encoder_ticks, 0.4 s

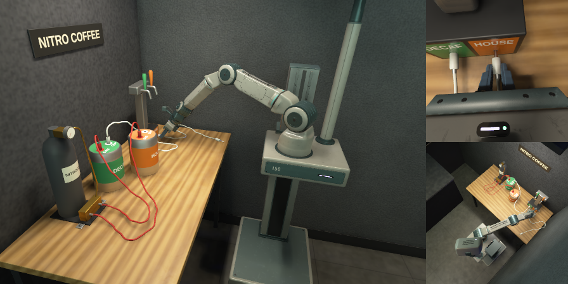R joints 115 67 8 70 42 12 -65, -159 -722 34, 2 -60 -80, -100 -3 0, 14. Torso joints 560. Base. Camera 1192 -129 738, -87 -19 -45, -23 97 4
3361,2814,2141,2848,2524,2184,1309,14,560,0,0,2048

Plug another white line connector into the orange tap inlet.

3319,2847,2086,2764,2521,2229,1362,0,560,0,0,2048
